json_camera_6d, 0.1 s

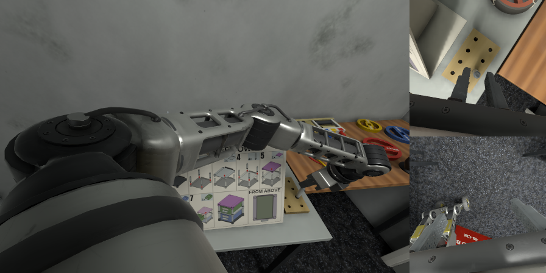R 504 352 -46, 0 77 64, 56 53 -63, 110. L 350 158 561, -16 49 86, 90 -28 33, 26. Base. Head 56 40. Camera 593, 0 -77 -64
{"right": {"position": [0.504, 0.352, -0.046], "rotation": [0.828, -0.360, 0.429, 0.560, 0.532, -0.635], "gripper": 0.110}, "left": {"position": [0.350, 0.158, 0.561], "rotation": [-0.401, -0.824, 0.399, 0.902, -0.280, 0.329], "gripper": 0.026}, "base": [0.000, 0.000, 0.000], "head": [0.976, 0.697]}

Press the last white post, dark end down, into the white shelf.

{"right": {"position": [0.504, 0.352, -0.046], "rotation": [0.828, -0.361, 0.429, 0.560, 0.532, -0.635], "gripper": 0.110}, "left": {"position": [0.350, 0.164, 0.568], "rotation": [-0.401, -0.824, 0.400, 0.902, -0.279, 0.329], "gripper": 0.026}, "base": [0.000, 0.000, 0.000], "head": [0.974, 0.697]}
